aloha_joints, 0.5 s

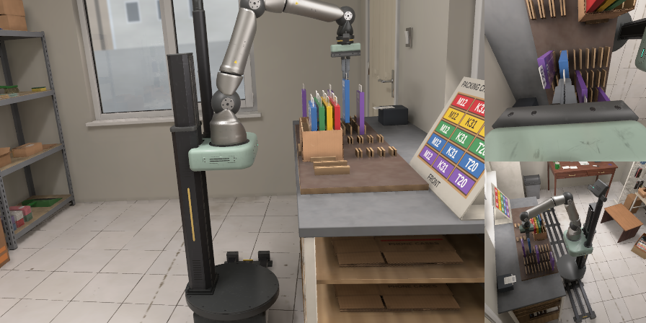R joints -16 15 -3 92 1 74 101, 516 109 1117, 0 0 -100, -100 -1 0, 1. Torso joints 497. Base. Camera 317 -1680 1251, -13 96 -25, 99 12 -7
[-0.271, 0.255, -0.056, 1.603, 0.015, 1.285, 1.770, 0.01, 0.497, 0.000, 0.000, 0.000]

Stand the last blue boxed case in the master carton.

[-0.243, 0.066, -0.076, 1.606, 0.005, 1.472, 1.724, 0.00, 0.497, 0.000, 0.000, 0.000]
